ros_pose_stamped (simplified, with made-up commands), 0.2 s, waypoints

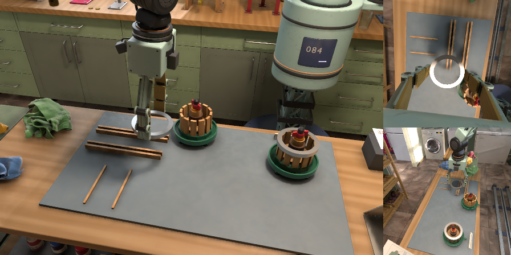R 694 -510 156, 2 -7 -100, -100 7 -2, 112. Camera 1368 -293 687, -77 -12 -62, -17 99 1
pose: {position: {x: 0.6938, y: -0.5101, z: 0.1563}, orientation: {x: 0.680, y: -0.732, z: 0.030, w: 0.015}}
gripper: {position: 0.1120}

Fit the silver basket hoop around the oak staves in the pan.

pose: {position: {x: 0.6529, y: -0.4785, z: 0.1793}, orientation: {x: 0.681, y: -0.732, z: 0.012, w: 0.014}}
gripper: {position: 0.1025}
